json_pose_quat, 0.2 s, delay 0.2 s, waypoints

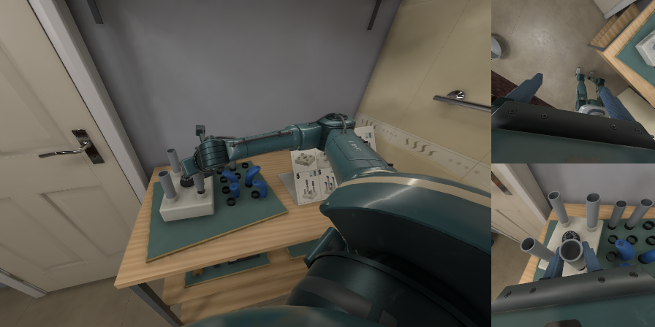R 539 -219 217, 77 -5 -63, -6 -100 0, 34. L 435 323 496, 0 0 -100, 0 -100 0, 110. Base. Head -41 36. Camera 96 -58 549, 61 -53 -58, -66 -75 0
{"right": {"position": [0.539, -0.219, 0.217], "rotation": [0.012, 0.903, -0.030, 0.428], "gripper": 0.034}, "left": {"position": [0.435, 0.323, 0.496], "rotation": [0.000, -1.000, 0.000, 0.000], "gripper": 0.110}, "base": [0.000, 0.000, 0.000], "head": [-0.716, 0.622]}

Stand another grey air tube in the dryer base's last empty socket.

{"right": {"position": [0.538, -0.219, 0.213], "rotation": [0.011, 0.903, -0.030, 0.428], "gripper": 0.029}, "left": {"position": [0.435, 0.323, 0.495]}, "head": [-0.711, 0.621]}
